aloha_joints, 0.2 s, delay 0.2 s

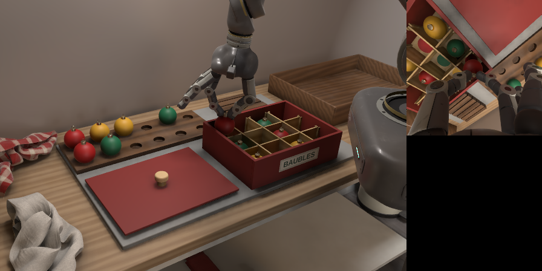R joints 16 32 -28 123 31 34 -82, 425 -288 139, 11 0 -99, 99 -3 10, 8, tips 0 -17 176, 30 110 168, 0 14 178, -30 110 169. Torso joints 816. Base. Camera 308 712 628, 15 -86 -49, -98 -19 3
[0.273, 0.559, -0.497, 2.144, 0.545, 0.600, -1.432, 0.05, 0.000, -0.017, 0.176, 0.030, 0.110, 0.168, 0.000, 0.014, 0.178, -0.030, 0.110, 0.169, 0.816, 0.000, 0.000, 0.000]

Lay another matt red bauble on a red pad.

[0.364, 0.649, -0.390, 2.137, 0.672, 0.490, -1.499, 0.00, 0.000, -0.015, 0.175, 0.030, 0.110, 0.168, 0.000, 0.009, 0.176, -0.030, 0.110, 0.168, 0.816, 0.000, 0.000, 0.000]
